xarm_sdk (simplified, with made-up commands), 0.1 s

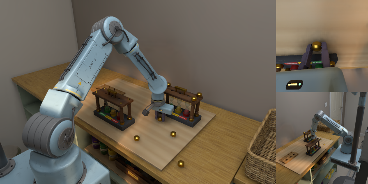R 587 -17 28, 11 3 -99, -18 98 1, 25. Base. Camera -135 -514 614, 67 59 -45, 65 -76 -1
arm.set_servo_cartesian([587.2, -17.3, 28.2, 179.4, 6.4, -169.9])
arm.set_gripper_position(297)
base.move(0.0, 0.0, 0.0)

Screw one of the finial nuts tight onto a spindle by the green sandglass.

arm.set_servo_cartesian([587.2, -17.3, 29.2, 179.4, 6.5, -170.0])
arm.set_gripper_position(0)
base.move(0.0, -0.2, 0.0)
